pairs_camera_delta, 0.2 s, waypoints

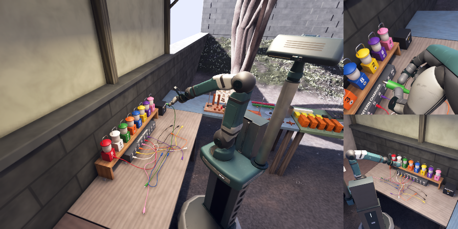R -24 -67 1199, -75 56 35, 19 -32 93, 2, tips 17 34 107, 19 57 108, 6 45 63. Base. Camera 1752, 2 -86 -51

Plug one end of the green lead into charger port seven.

position x=+51 y=-22 z=+41 rotation rx=-1.1 ry=+7.5 rz=+5.0 grip=-2 thumb thumb_x=+1 thumb_y=+15 thumb_z=-9 index index_x=+3 index_y=-14 index_z=-9 middle middle_x=+0 middle_y=-1 middle_z=+1 | base forward=+0 left=+0 turn_left=+0.0
